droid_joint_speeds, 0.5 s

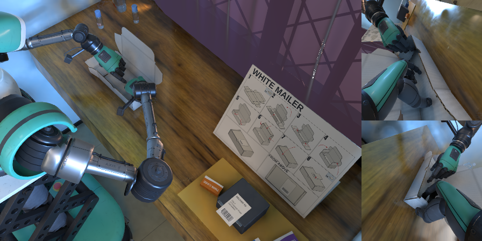R joints 59 51 -70 110 71 -47 -39, 472 -74 26, 28 -2 -96, 8 100 0, 7, tips 15 32 123, 17 61 124, 6 48 70, -10 42 58, -21 40 53. L joints 35 38 -38 105 66 -63 -61, 494 86 16, 34 -2 -94, 2 100 -1, 48, tips 13 -4 124, 15 -90 125, 6 -44 74, -10 -40 66, -21 -39 59. Torso joints 210. Base. Camera -27 -786 1185, 39 39 -84, 70 -71 0

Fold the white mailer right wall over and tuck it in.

[0.00, 0.01, 0.00, 0.00, 0.01, 0.00, -0.01, 1.00, 0.003, 0.009, -0.006, 0.004, -0.011, -0.007, -0.001, 0.003, 0.000, -0.001, 0.001, -0.002, 0.001, 0.001, -0.002, 0.00, 0.00, 0.00, 0.00, 0.00, 0.00, 0.00, 0.68, 0.000, 0.002, 0.000, 0.000, 0.000, 0.000, 0.000, 0.000, 0.000, 0.000, 0.000, 0.000, 0.000, 0.000, 0.000, 0.000, 0.000, 0.000, 0.000]
